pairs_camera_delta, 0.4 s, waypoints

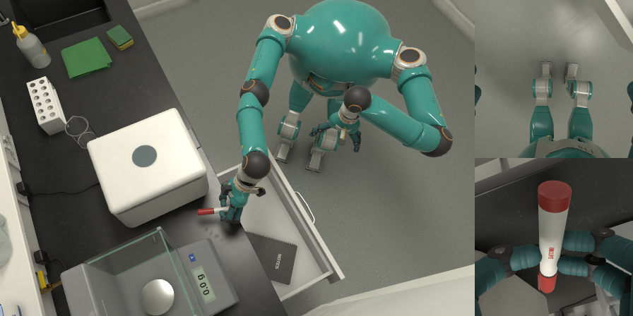R -42 162 1076, -39 61 69, 23 79 -57, 12, tips 0 -18 129, 12 13 130, -12 10 131. L 320 -60 1170, -1 42 91, -95 -29 13, 126, tips 0 75 145, 12 -74 147, -12 -74 147. Camera 1398, 1 -43 -90

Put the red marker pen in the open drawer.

R: position x=+62 y=-44 z=+30 rotation rx=+1.6 ry=+4.6 rz=+7.6 grip=-12 thumb thumb_x=+0 thumb_y=+7 thumb_z=-4 index index_x=+0 index_y=-4 index_z=-2 middle middle_x=+0 middle_y=-7 middle_z=-4 | L: position x=-1 y=+0 z=+0 rotation rx=-0.4 ry=+0.1 rz=+0.0
